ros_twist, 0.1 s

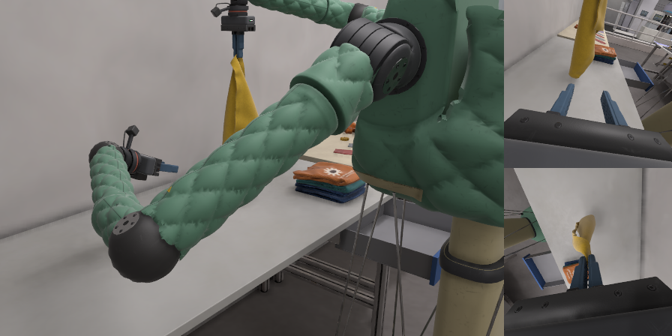R 722 -98 1348, 0 0 -100, 100 0 0, 4. L 681 262 1051, 1 -94 -34, -100 -1 0, 50. Base. Camera -353 1113 1473, 61 -73 -31, -77 -64 0

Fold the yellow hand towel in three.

right_twist: {linear: {x: -0.003, y: 0.003, z: 0.002}, angular: {x: 0.00, y: 0.00, z: 0.00}}
right_gripper: {position: 0.004}
left_twist: {linear: {x: 0.000, y: 0.000, z: 0.000}, angular: {x: 0.00, y: 0.00, z: 0.00}}
left_gripper: {position: 0.050}
cmd_vel: {linear: {x: 0.000, y: 0.000}, angular: {z: 0.00}}
